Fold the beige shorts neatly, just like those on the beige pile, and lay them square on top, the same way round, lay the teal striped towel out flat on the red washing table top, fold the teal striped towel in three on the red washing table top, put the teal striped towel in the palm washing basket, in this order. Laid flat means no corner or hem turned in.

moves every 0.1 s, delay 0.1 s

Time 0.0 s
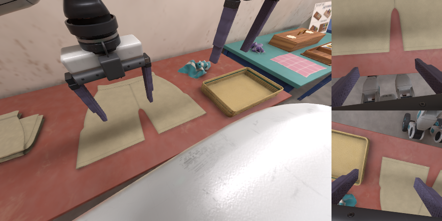C554 R551544334500600500413500450128e610494291 L474567300500600500587500550128e413514259 E470552

hold
E509500
E531500
E562500
E594500
E620499
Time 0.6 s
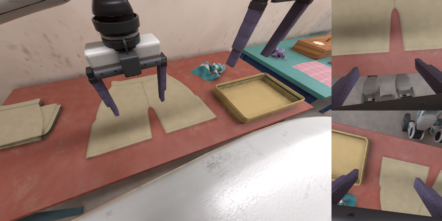C554 R568544325500600500406500465128e619494272 L486567304500600500594500535128e419514273 E479552

E637499
E642499
E635500
E615500
E586500
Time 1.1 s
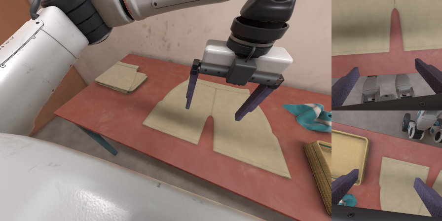C553 R614544255500600500407500537128e617494182 L540567295500600500593500463128e469514317 E521552

E551499
hold
hold
hold
hold
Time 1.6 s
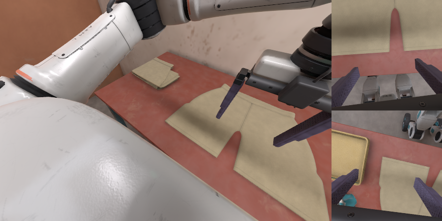C553 R617544228500600500418500558128e603494156 L554567284500600500582500442128e491514322 E535552

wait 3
B500500504
B500500511
B500500519
B500500526
R500500501 B500500533
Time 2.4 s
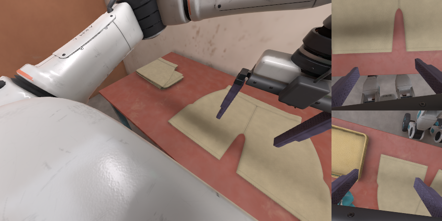C553 R617544228500600500419500558128e603494156 L554567284500600500581500442128e491514322 E535552

B500500540
L499500501 B500500546
B500500552
B500500558
R500500501 B500500563
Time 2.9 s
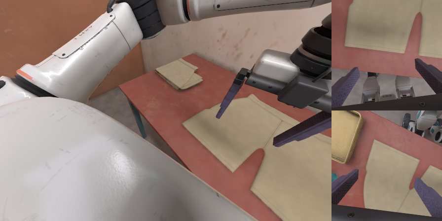C553 R617544228500600500418500558128e601494154 L554567284500600500581500442128e493514322 E535552

B500500568
B500500572
B500500575
B500500577
B500500579
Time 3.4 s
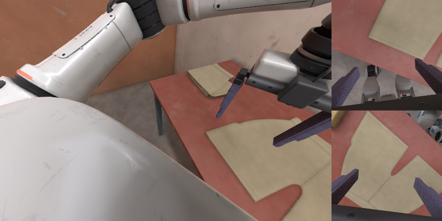C553 R617544228500600500418500558128e601494153 L554567284500600500581500442128e494514322 E535552

B500500580
B500500581
B500500581
B500500580
B500500578
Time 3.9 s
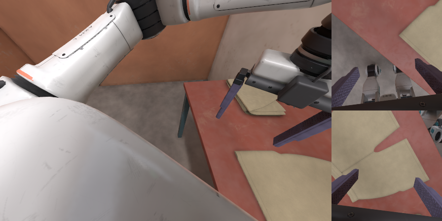C553 R617544228500600500418500558128e601494153 L554567284500600500581500442128e494514322 E535552

B500500576
B500500573
B500500569
B500500564
B500500559
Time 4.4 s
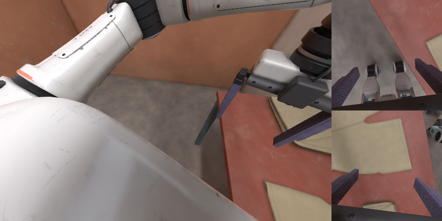C553 R617544228500600500418500558128e601494154 L554567284500600500581500442128e493514322 E535552

B500500554
B500500549
B500500542
R500500499 B500500535
B500500528
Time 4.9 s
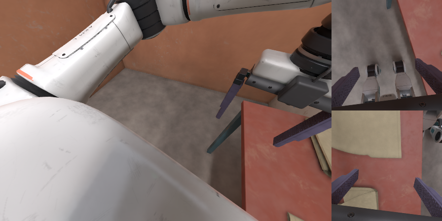C553 R617544228500600500418500558128e602494155 L554567284500600500581500442128e492514322 E535552

B500500521
B500500514
R500500499 L501500499
hold
hold
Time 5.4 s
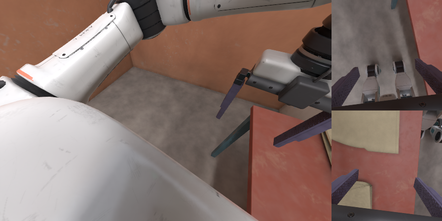C553 R617544228500600500419500558128e603494156 L554567284500600500581500442128e491514322 E535552

hold
hold
B500500502
B500500510
B500500522
B500500536
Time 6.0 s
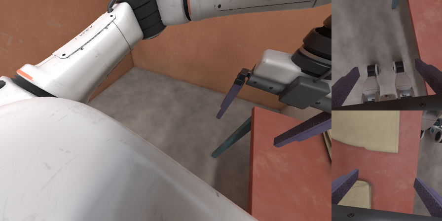C553 R617544228500600500418500558128e602494155 L554567284500600500581500442128e492514322 E535552

R500500501 L499500501 B500500547
R500500501 B500500557
B500500564
R499500501 B500500569
B500500572
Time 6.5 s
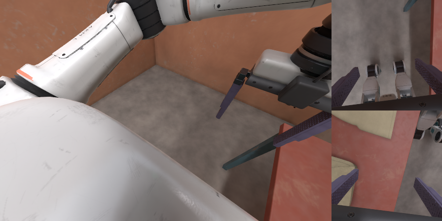C553 R617544228500600500418500558128e601494153 L554567284500600500581500442128e493514322 E535552

B500500573
B500500570
B500500565
B500500558
B500500550
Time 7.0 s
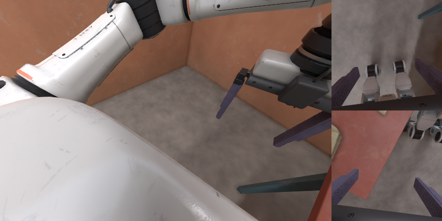C553 R617544228500600500418500558128e601494154 L554567284500600500581500442128e493514322 E535552

B500500539
B500500526
R501500499 B500500513
R501500498 L501500499
B499500498
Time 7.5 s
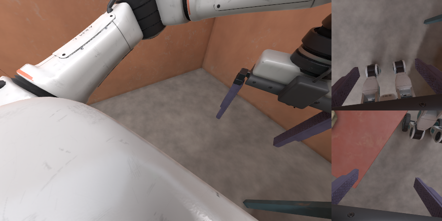C553 R617544228500600500419500558128e603494156 L554567284500600500581500442128e491514322 E535552

B497500497
B496500498
B496500498
B495500497
B494500496
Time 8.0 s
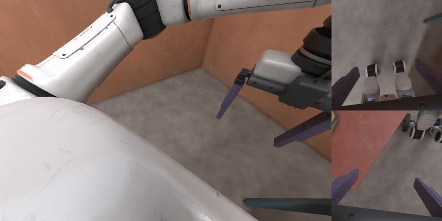C553 R617544228500600500419500558128e603494156 L554567283500600500581500442128e491514322 E535552

B492500496
B492500495
B491500495
B491500494
B490500494
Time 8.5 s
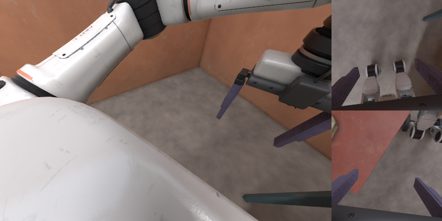C553 R617544228500600500419500558128e603494157 L554567283500600500581500442128e491514322 E535552

B490500494
B490500494
B490500494
B490500494
B490500493
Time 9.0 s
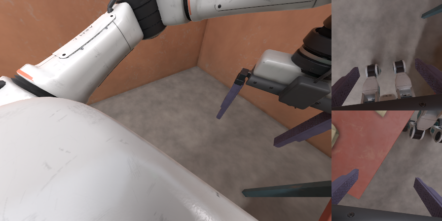C553 R617544228500600500419500558128e603494157 L554567283500600500581500442128e491514322 E535552

B490500493
B490500494
B491500495
B492500495
B493500496
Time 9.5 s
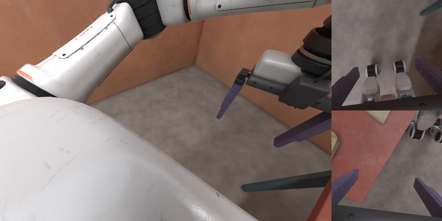C553 R617544228500600500419500558128e603494157 L554567284500600500581500442128e491514322 E535552

B493500496
B494500496
B495500497
B497500498
B498500499
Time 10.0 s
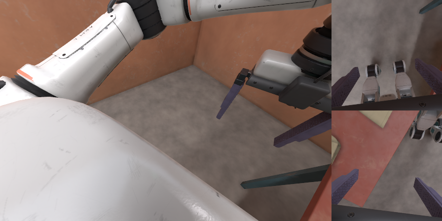C553 R617544228500600500419500558128e603494156 L554567284500600500581500442128e491514322 E535552

hold
hold
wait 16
E495500
E478500
E449499
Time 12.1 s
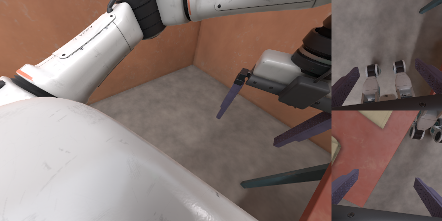C553 R617544228500600500418500558128e603494156 L554567284500600500582500442128e490514322 E535552

E416498
E387497
E365496
E355496
E355496
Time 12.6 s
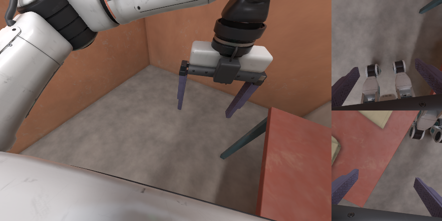C553 R605545280500600500401500515128e625495210 L524567301500600500599500485128e450514307 E508551

E367496
E390497
E422498
E456499
hold
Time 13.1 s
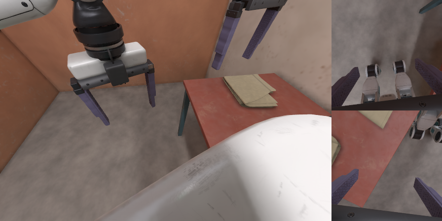C551 R550545335500600500414500449128e609495292 L473567299500600500586500551128e412515257 E469550

hold
hold
hold
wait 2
B500500498
B500500487
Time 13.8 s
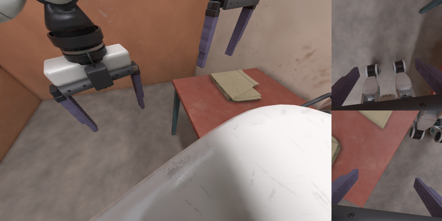C551 R542545338500600500418500443128e604495300 L468567297500600500582500557128e411515251 E465550

B500500469
R502500500 B500500453
L502500500 B500500444
B500500443
B500500449
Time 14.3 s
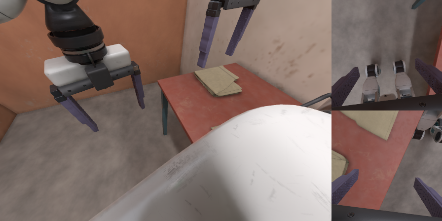C551 R542545338500600500418500443128e603495302 L468567297500600500582500557128e410515249 E465550

B500500462
B500500481
R499500500 L499500500 B495500496
R498500500 L498500500 B483500501
B472500501
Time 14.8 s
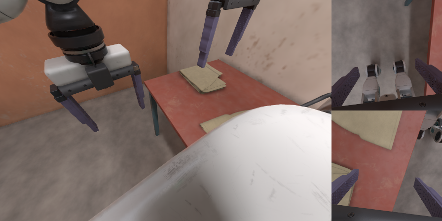C552 R542545338500600500418500443128e605495300 L468567297500600500582500557128e411515251 E465550

B469500501
B478500500
hold
hold
B501500500
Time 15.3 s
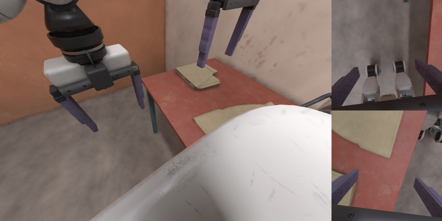C551 R542545338500600500418500443128e605495300 L468567297500600500582500557128e411515251 E465550

B498500500
B496500500
B495500500
B495500500
B494500500
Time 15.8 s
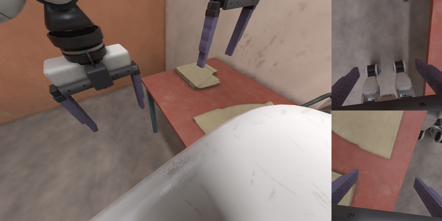C551 R542545338500600500418500443128e604495300 L468567297500600500582500557128e410515251 E465550

B493500500
B492500501
B492500501
B492500500
B491500500
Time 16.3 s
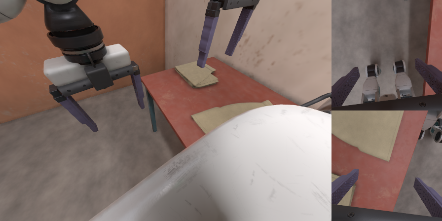C551 R542545338500600500418500443128e604495300 L468567297500600500582500557128e410515251 E465550

B490500500
B490500500
B490500500
B490500500
B490500500
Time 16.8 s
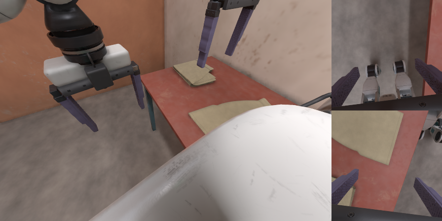C551 R542545338500600500418500443128e604495300 L468567297500600500582500557128e410515251 E465550

B490500500
B489500500
B489500500
B490500500
B491500500
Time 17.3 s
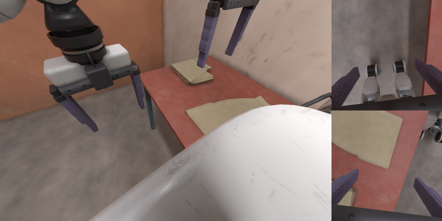C551 R542545338500600500418500443128e604495300 L468567297500600500582500557128e410515251 E465550

B491500500
B491500501
B491500501
B492500500
B493500500
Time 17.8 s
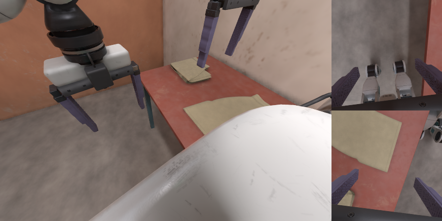C551 R542545338500600500418500443128e604495300 L468567297500600500582500557128e410515251 E465550

B493500500
B494500500
B495500500
B496500500
B497500500
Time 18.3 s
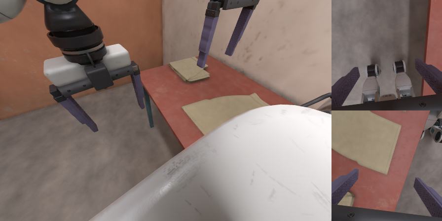C551 R542545338500600500418500443128e604495300 L468567297500600500582500557128e410515251 E465550

B497500500
hold
hold
hold
hold
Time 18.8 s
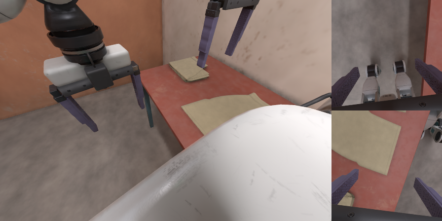C551 R542545338500600500418500443128e604495300 L468567297500600500582500557128e411515251 E465550

hold
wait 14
B500500491
B500500475
R501500500 B500500459
R502500500 L502500500 B500500451
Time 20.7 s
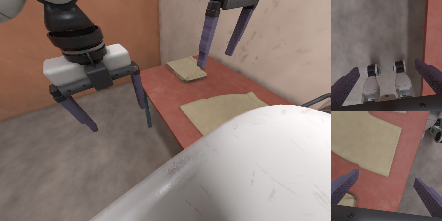C551 R542545338500600500418500443128e605495300 L468567297500600500582500557128e411515251 E465550

B500500455
B500500469
B499500486
R498500500 L498500500 B494500488
B485500476
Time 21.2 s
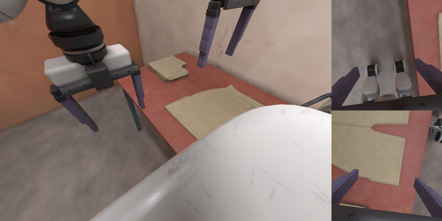C551 R542545338500600500418500443128e605495299 L468567297500600500582500557128e411515251 E465550

R502499499 L502499499 B475501458
B468502445
B464502438
R500500499 L500500500 B463502436
B464502438
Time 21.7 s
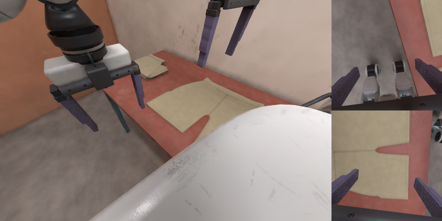C551 R542545338500600500418500443128e605495300 L468567297500600500582500557128e411515251 E465550

B469502446
B476501459
B486500474
L498501501 B495500490
R498501502 L498501501
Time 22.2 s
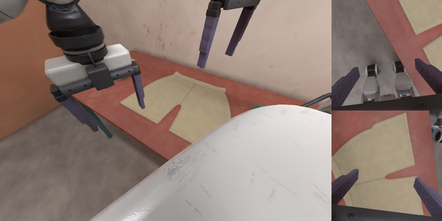C551 R542545338500600500418500443128e605496300 L468567297500600500582500557128e411515252 E465550

hold
hold
hold
R500500500
hold
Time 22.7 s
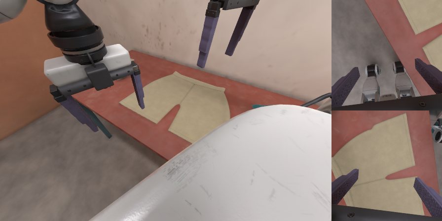C551 R542545338500600500418500443128e604495300 L468567297500600500582500557128e411515251 E465550

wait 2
R500500501
R502501504500502501500
R504501510501505503500
R507502516502508505500
R511504522503510506500e511512498
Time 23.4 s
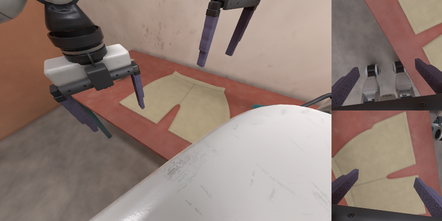C551 R543545340498600501416499446128e606497300 L468567297500600500582500557128e411515251 E465550

R514506528503513507500e512515497
R517509534503516509500e513520499
R521514538503518509500e514526501
R524519541503520509500e513529502
R525525543503521509500e512533503
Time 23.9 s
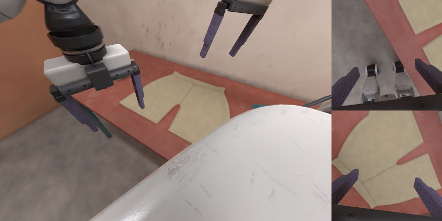C551 R552550356484598508405487470128e612507300 L468567297500600500582500557128e411515251 E465550

R526532545502521509500e509536506
R525540545501521508500e505538509
R521548544500521507500e501540511
R515554543500520505500e497541515
R508559541499518503500e491541517
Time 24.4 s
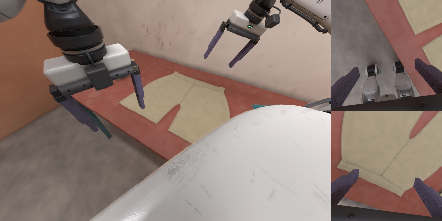C551 R565569381472594519405470509128e616528304 L468567297500600500582500557128e411515251 E465550

R500561539499516501500e484537520
R492562537500514498500e478533522
R484557535501511496500e473528523
R477551533503508494500e469521525
R472542533505506492500e466517523
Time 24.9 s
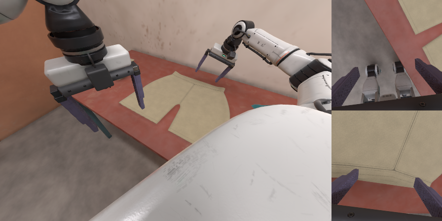C551 R564603401478595524412470536128e605548316 L468567297500600500582500557128e411515251 E465550

R469532534507503491500e462512524
R467522534509501490500e461507522
R466510534511500489500e460501521
R467500533512499488500e461497517
R469493531513498488500e464493514
